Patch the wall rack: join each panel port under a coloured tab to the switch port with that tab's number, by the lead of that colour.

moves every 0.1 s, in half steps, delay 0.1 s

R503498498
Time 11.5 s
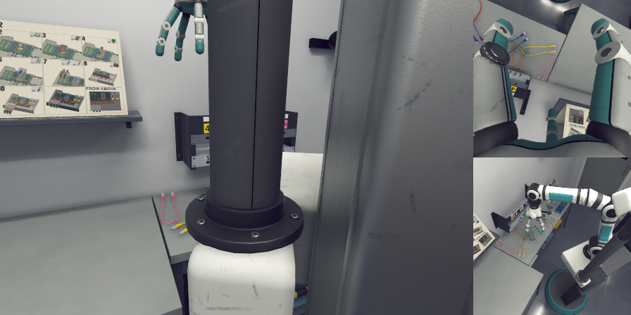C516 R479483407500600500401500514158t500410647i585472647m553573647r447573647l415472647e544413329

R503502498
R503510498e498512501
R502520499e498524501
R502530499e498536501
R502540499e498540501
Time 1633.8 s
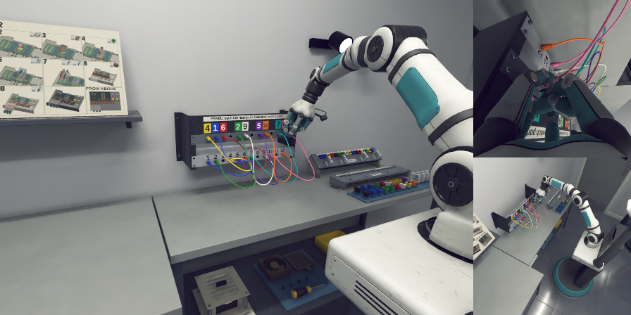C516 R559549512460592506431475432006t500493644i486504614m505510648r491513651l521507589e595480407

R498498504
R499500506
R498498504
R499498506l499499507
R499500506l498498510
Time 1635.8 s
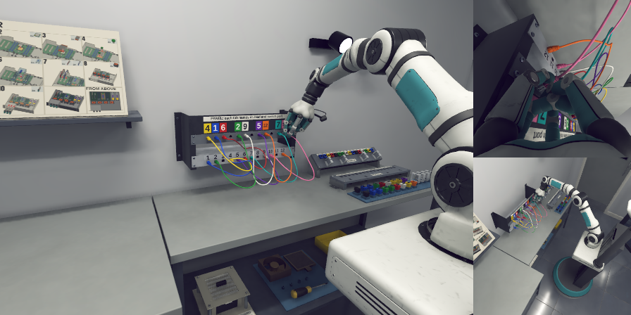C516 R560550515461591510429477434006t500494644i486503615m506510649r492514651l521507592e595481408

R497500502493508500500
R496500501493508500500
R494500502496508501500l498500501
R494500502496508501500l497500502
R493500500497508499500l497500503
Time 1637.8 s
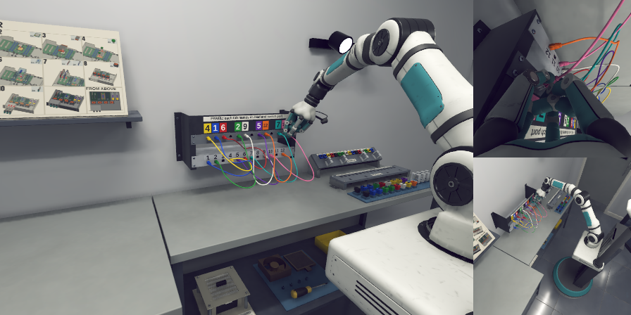C516 R559550515455588516429476434006t500494644i485504614m506510649r492514651l520507589e596476405

hold
hold
hold
hold
hold
R501500497496502501500
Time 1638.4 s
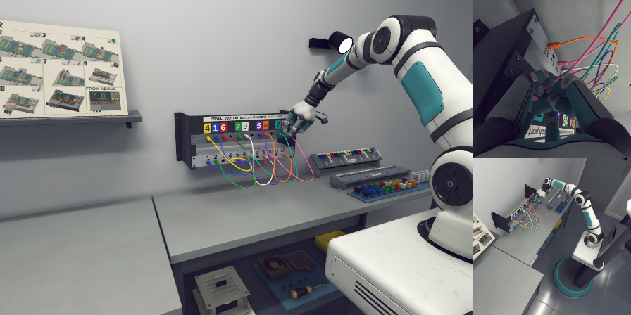C516 R559550514455588516429476434006t500493644i485504614m505510649r492514651l520507589e596475404

R498502497493502500500
R497502499494502499500
R498500501
R498498501
R500498500
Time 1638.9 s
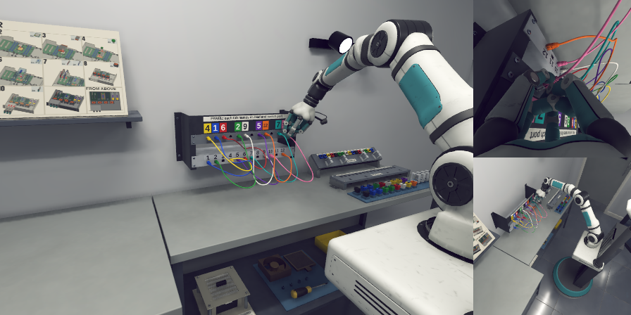C516 R559551514456589514428474436006t500494644i485504614m505510649r492514651l520507589e596477405

R500498500
hold
hold
R502496496
R504496495
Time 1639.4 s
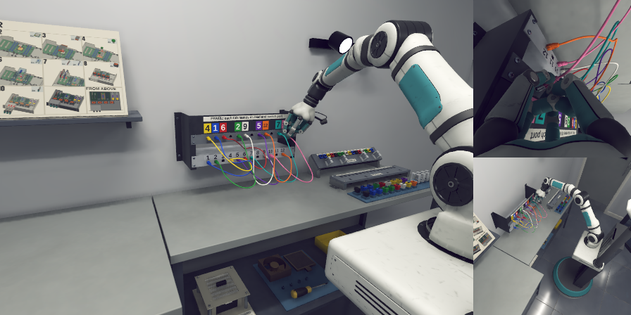C516 R559551514456589514428474436006t500494644i485504614m505510649r492514651l520507589e596477405

R504494495
hold
R502496499
R501498502
R499498503
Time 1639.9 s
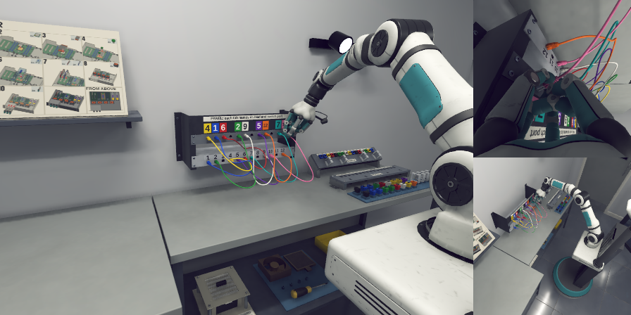C516 R559550514456588514428474436006t500494644i485504614m505510649r492514651l520507589e596477405

R498498501
hold
hold
hold
hold
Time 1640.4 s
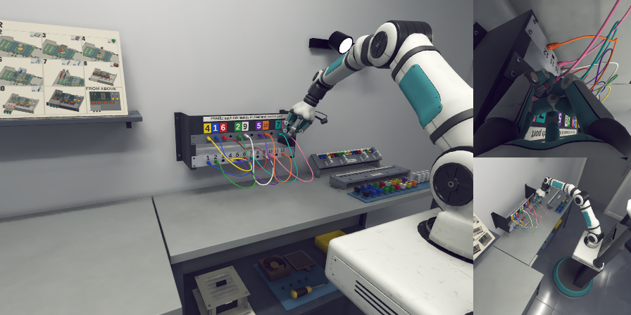C516 R559550514456589514428474436006t500494644i485504614m505510649r492514651l520507589e596477406

hold
R502498499
hold
R504500499
R504500499
R506502501
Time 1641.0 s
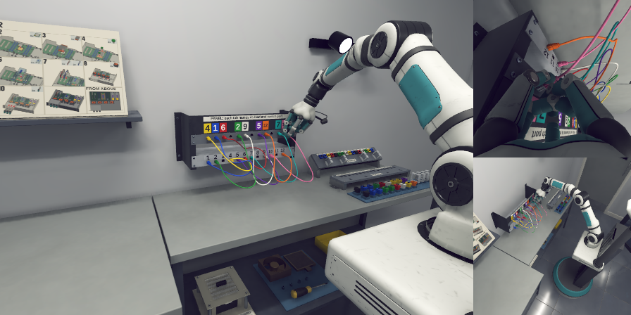C516 R559551515456589514428474436006t500494644i485504614m505510649r492514651l520507589e596477406

hold
R503500501
hold
hold
hold
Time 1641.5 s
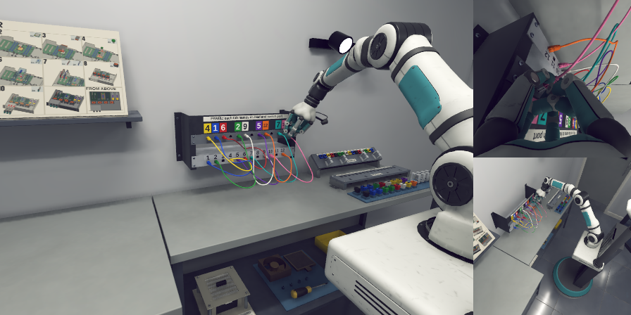C516 R560551515456589514428474436006t500494644i485504614m505510649r492514651l520507589e596478406

R499496498497506499500
R494494499496512498500
R494494499495514496500
R494494499495514496500
R493494500496518498500
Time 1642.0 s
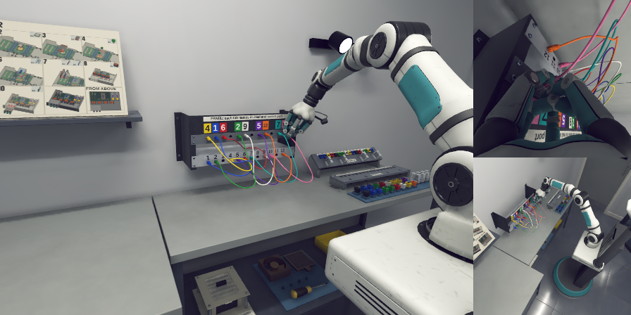C516 R559551515457589514424473440006t500494644i485504614m506510649r492514651l520507589e595478406

R493494500497522499500
R494490502499516498500
R493490504500508500500
hold
R496492505503502501500
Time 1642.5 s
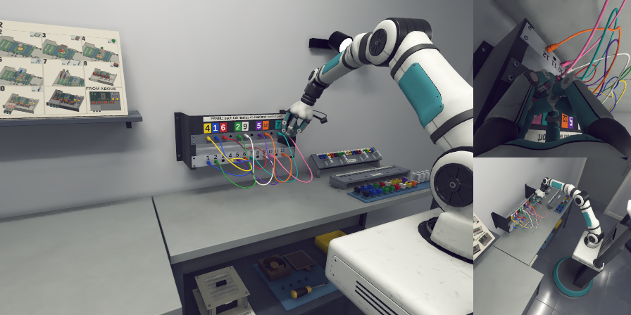C516 R558551514462591516416473453007t500494644i485504614m506510649r493515651l520507589e594476405

hold
hold
hold
R498494501500500500500
R502496499
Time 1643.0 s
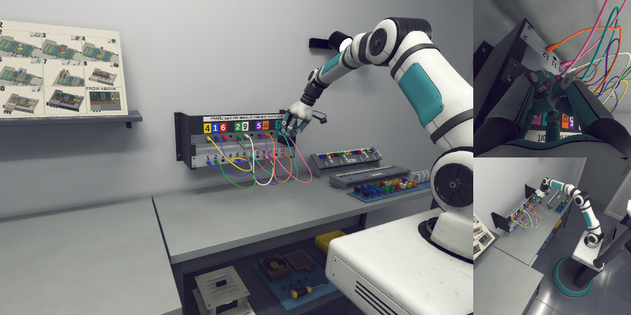C516 R558551514462591517416473454007t500493644i485504614m506510649r493514651l520507589e594476404

R502496499500500500500
hold
R498492501
R498492504
R498492504
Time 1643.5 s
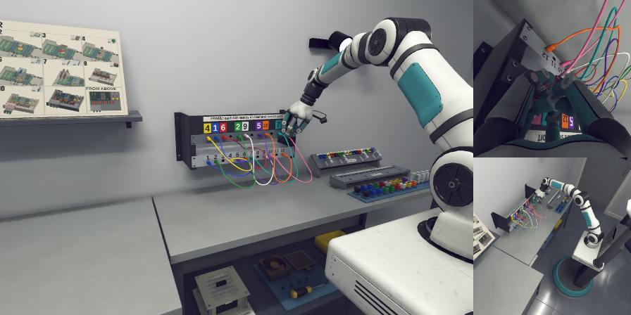C516 R558551514462591516415473454006t500494644i485504614m506510649r493514651l520507589e594476404

R498490504
R496488505
R497488507504500502500
R497488507
R497486507506500501500
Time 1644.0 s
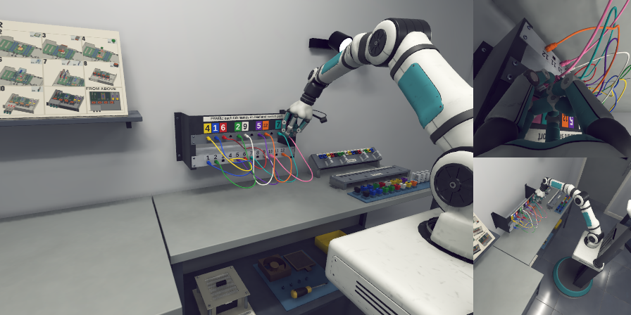C516 R558550514462591516416473454007t500494644i485504614m506510649r493514651l520507589e594477405

hold
R496488508504502502500
hold
hold
hold
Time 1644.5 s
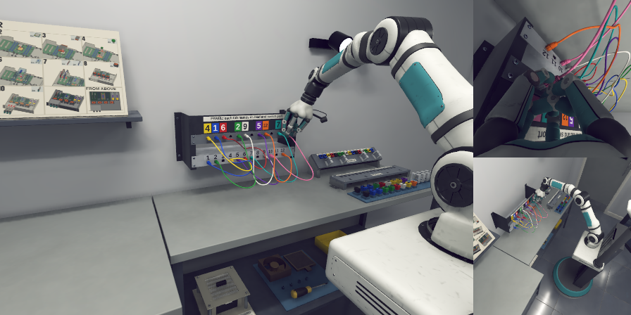C516 R558550514462591517415473454007t500493644i485504614m507510649r493514651l520507589e594476404

hold
hold
R497494507501498504500
R499498503496494508500
R501500502494494509500
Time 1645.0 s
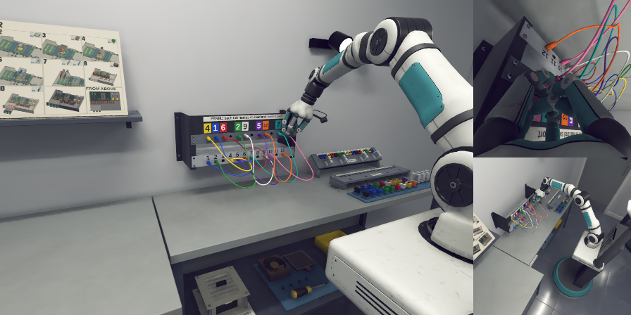C516 R558550514461591516416472454007t500493644i485504614m506510649r493514651l520507589e594476404

R503500501495496511500
R503498498497498507500
R502498496
hold
hold
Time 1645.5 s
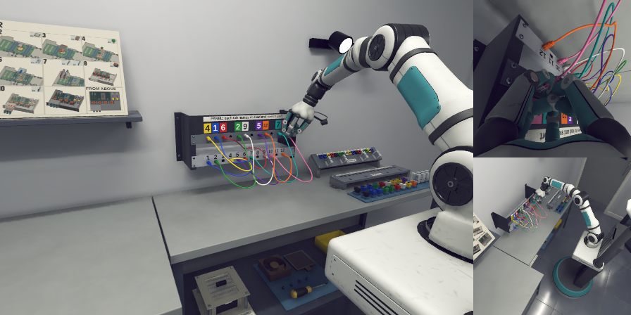C516 R558551514455589511419465453006t500494644i485504614m505511649r492514651l520507589e595479407

hold
hold
hold
hold
hold
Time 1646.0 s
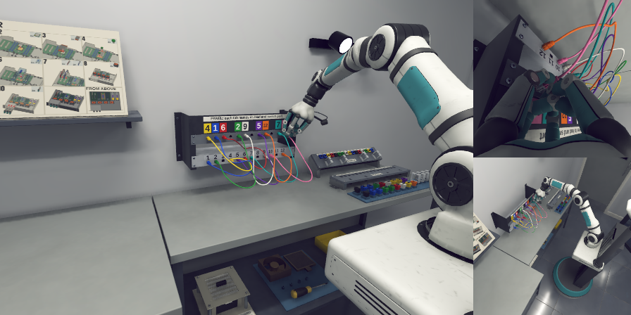C516 R558551514455589511419465453006t500494644i485504614m505510649r492514651l520507589e595478407

hold
hold
hold
hold
hold
R502498499497502499500
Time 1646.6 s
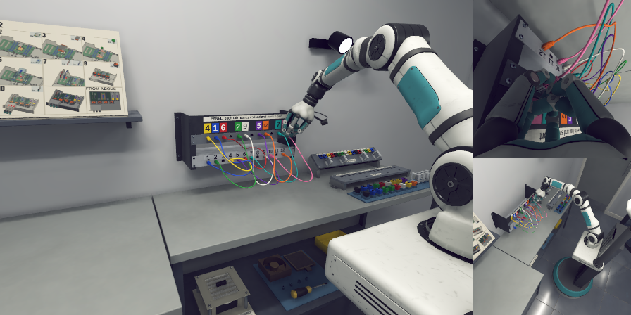C516 R558551514455589511419465453006t500494644i485504614m505510649r492514651l520507589e595478407

R500498500497506499500
R500498500497506499500
R500496500
R498496501
R499496503
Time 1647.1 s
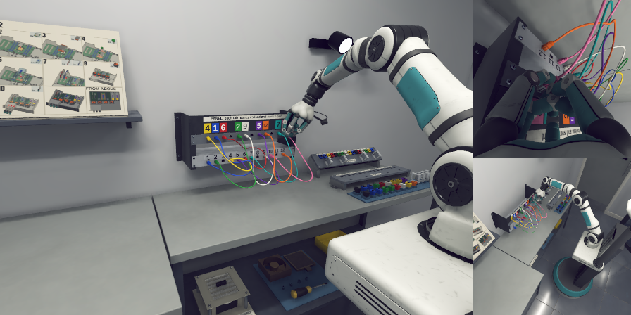C516 R558551514456589510418464456006t500494644i485504614m505511649r492514651l520507589e595479407

R498494504
hold
hold
hold
hold
hold
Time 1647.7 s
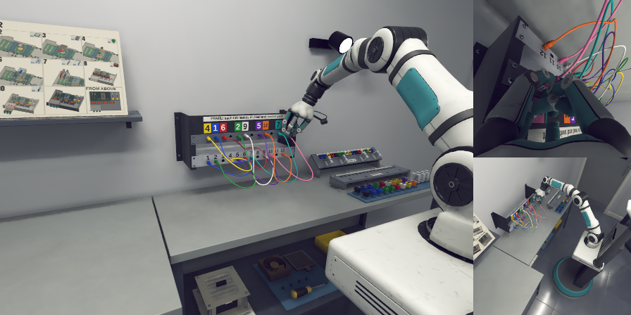C516 R558550515456589510418464456006t500494644i485504614m506510649r493514651l520507589e595480408

R498494501503500501500
R497492502506500501500
R497492502507500503500
R498490504508498504500
R498490504509498503500
R498492504509498503500
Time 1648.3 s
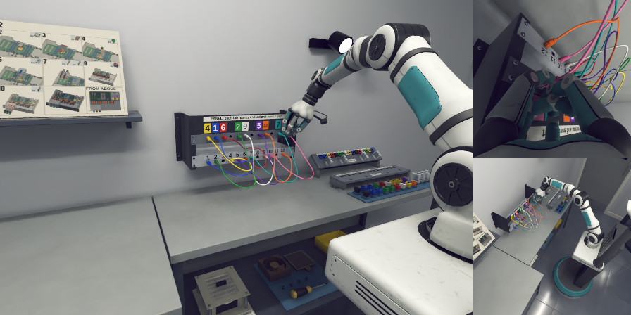C516 R558549515455588513418465454006t500494644i485504614m505510649r492514651l520507589e595478406

R498490504511498505500
R496492505511498505500
R496492505511498505500
R496492505509498503500
hold
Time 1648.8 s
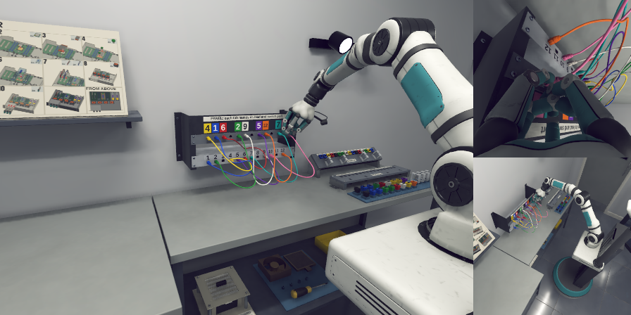C516 R557549516452586518420466450007t500494644i485504614m505510649r492514651l520507589e596476404

R496492505504500502500
hold
hold
hold
R493490504
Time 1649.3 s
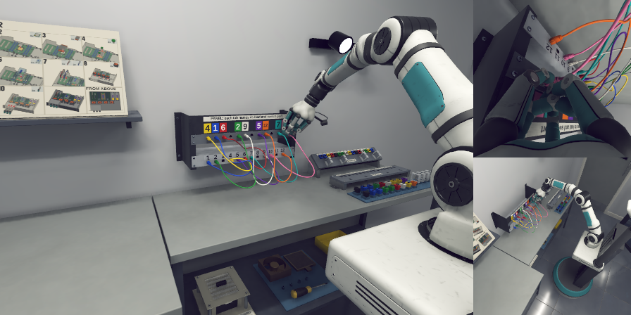C516 R558549516451585519421466449007t500493644i485504614m505510649r493514651l520507589e596476404

R493488504504500502500
R493488507507498503500
R492488510
R492488510507500503500
R492488510507500503500
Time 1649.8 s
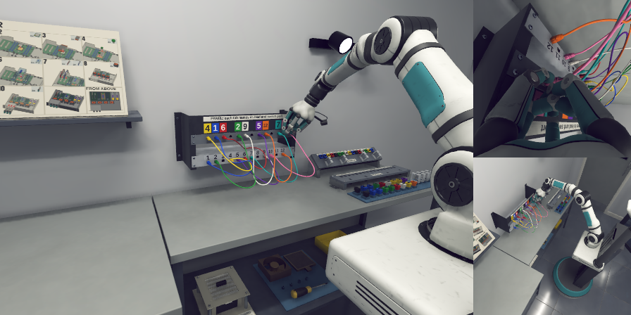C516 R557548516451585520421467448006t500493645i485504614m505510649r493514651l520507589e596476404

hold
Rl500500505
Rl499499508
R494488506504500502500l498498509
Rl497497511
Rl496497512
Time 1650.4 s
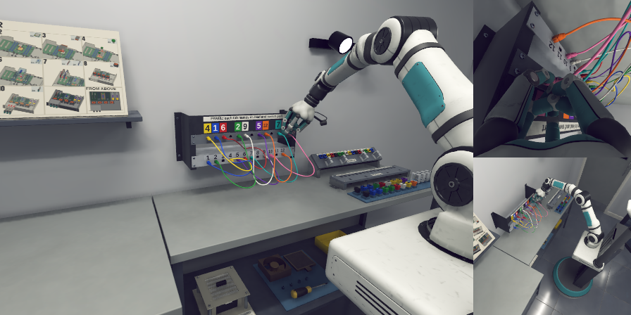C516 R557548517450584521422467448006t500493645i485504614m505510649r493514651l521507590e596476404

Rl496496512
hold
hold
R497494502
R499498498501500502500
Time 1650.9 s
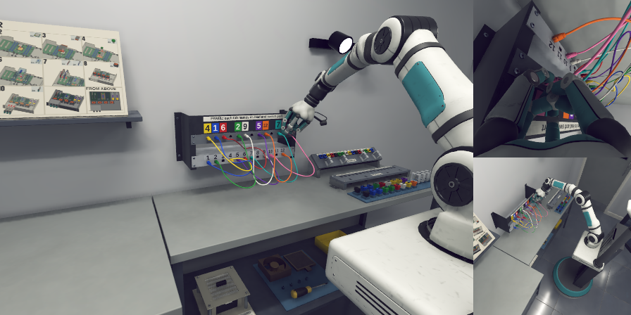C516 R557548517450584522422467448007t500493645i486503615m505510649r493514651l521506592e596475404

R501500494l499500502
R502500492t500513492l498501502
Rt500512492l499500502
Rm493486491r508489493
Rt500511492
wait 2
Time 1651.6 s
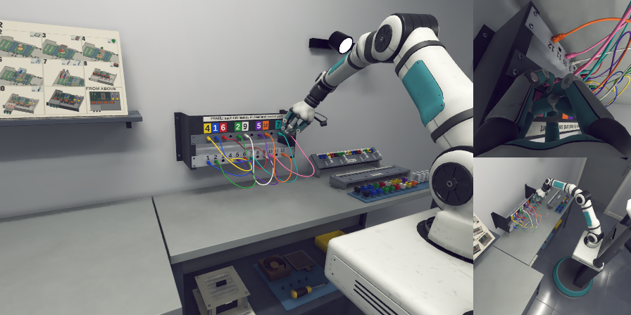C516 R557549516450584522422467448006t500493644i485504614m504510648r491513651l521507590e597474403

Rt500489502m504505500r496505500
Rt500488503m506504501
Rt500488502m507503500r496505500
Rt500488501m506504500r496505500
Rt500490500m505505500
Rt500497499m502504499r498502499
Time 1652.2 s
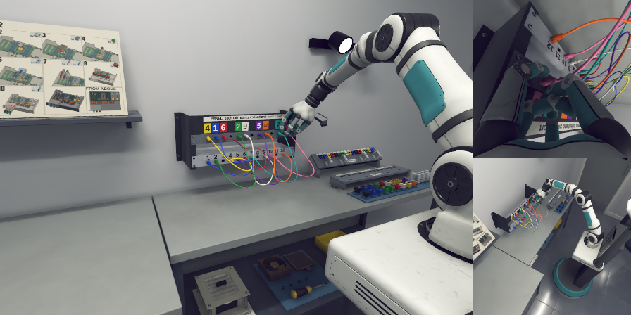C516 R557549516450584522422467447026t500478646i485504614m510514648r487519650l521507590e597474403

Rt500503497m501502499r499500498
Rt500506496
Rt500505497r501499498
Rr501499498
Rt500500501
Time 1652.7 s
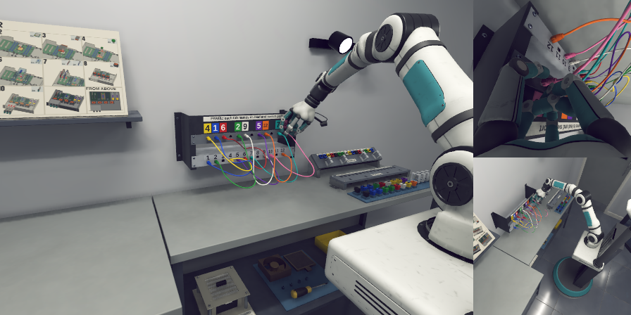C516 R557549516450584522422467447026t500481642i485504614m512517647r486519647l521507590e597474403

hold
Rt500498502
R504490495
R506482491499500498500t500498501
R507476488
R507476488
R507476488
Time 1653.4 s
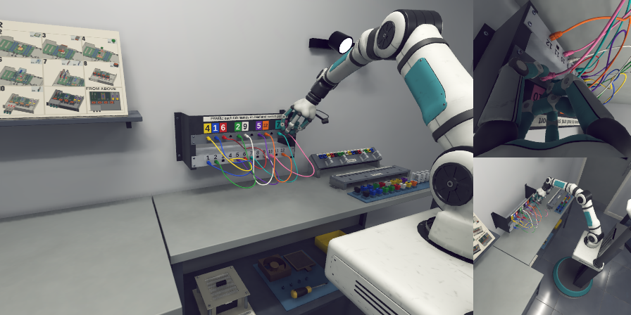C516 R558546515450584522422467448027t500478645i485504614m512517647r487518647l521507590e597473401

R509476484499502498500t500499501
R514472467501506494500
R520464450505512489500t500498502
R521460442508516487500
R520462440507516486500
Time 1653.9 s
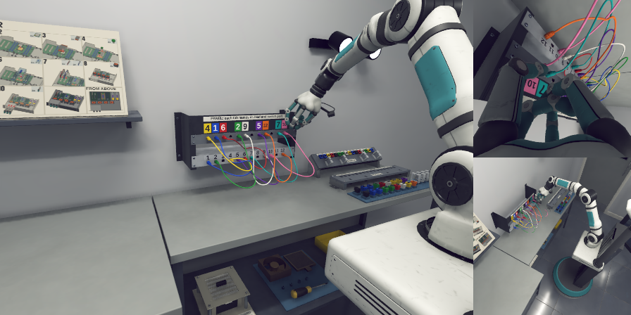C516 R561539508455586525418471451028t500476646i485504614m512517647r487518647l521507590e597465392

R513472431505516487500
R504478420507518488500
R498482412507520488500
R495482407504520488500
R495484407504520488500
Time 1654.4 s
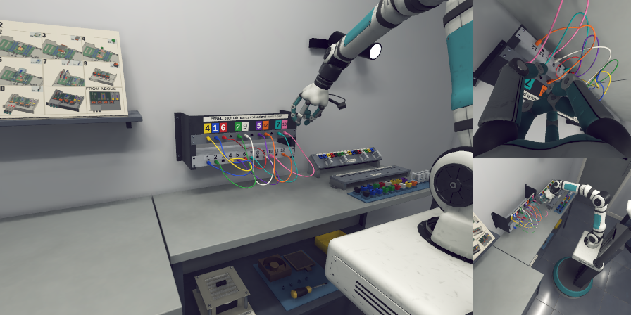C516 R564532487471588539407485466029t500475647i485504614m512517647r487518647l521507590e597453368

R495486407504520488500
R495486407502522489500
R496484409502522489500
R496484409502520489500
R496486416502520489500
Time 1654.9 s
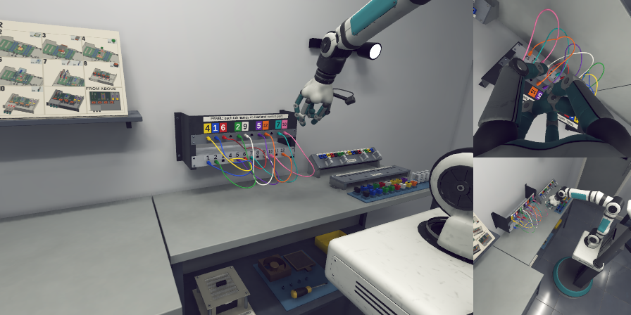C516 R563528462489588546401496484029t500475647i485504614m512517647r487518647l521507590e601448342

R500492447
R502496482
hold
R502500503500502500500
hold
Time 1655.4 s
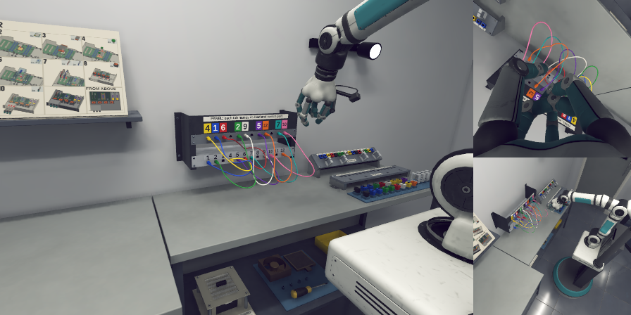C516 R562527453496588547400500491029t500475647i485504614m512517647r487518647l521507590e605449333

R502500499500500500500
hold
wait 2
R501500502
hold
hold
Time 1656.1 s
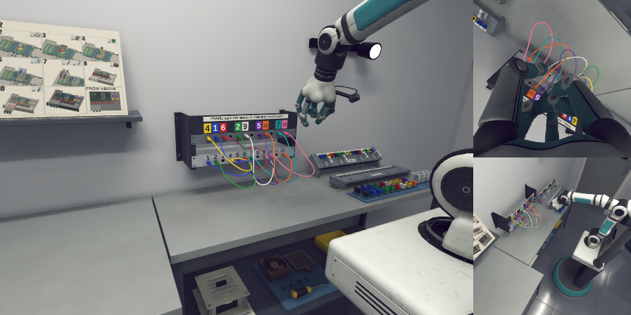C516 R562527453496588547400500492029t500475647i485504614m512517647r487518647l521507590e605448333

hold
Ri496502493
Rt500491503i505499507m506508503r494508503l493497521
Rt500470506i535489531m519526506r482525506l468489549
Rt500451504i576476537m532544504r469543504l426476562
Rt500450497i580475523m534547497r467546497l407470545
Rt500462494i569478503m525534494r476533494l424475516
